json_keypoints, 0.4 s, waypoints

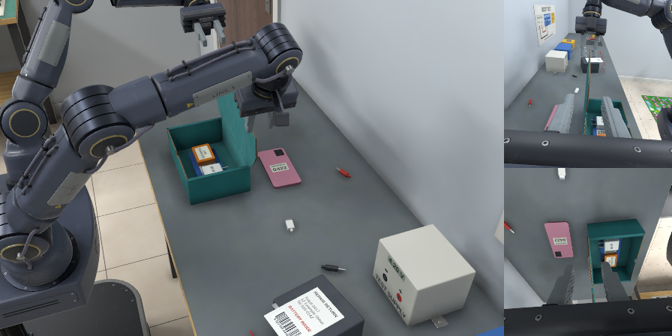R 557 -190 239, 0 42 -91, -100 1 0, 35. L 556 149 284, 0 -97 -23, -100 0 0, 36. Base. Camera 268 -1021 810, 24 75 -61, 94 -33 -2
{"right": {"points": [556.7, -240.2, 347.7, 584.0, -190.1, 238.6, 529.2, -189.7, 238.8]}, "left": {"points": [556.5, 265.7, 311.1, 528.4, 148.9, 283.8, 584.2, 148.8, 283.7]}, "base": [0.0, 0.0, 0.000]}

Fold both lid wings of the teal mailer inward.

{"right": {"points": [556.6, -224.0, 310.5, 583.0, -172.7, 202.0, 530.0, -172.4, 202.2]}, "left": {"points": [554.2, 223.9, 301.5, 532.2, 106.9, 274.3, 578.0, 107.2, 274.5]}, "base": [-0.2, 0.2, 0.000]}
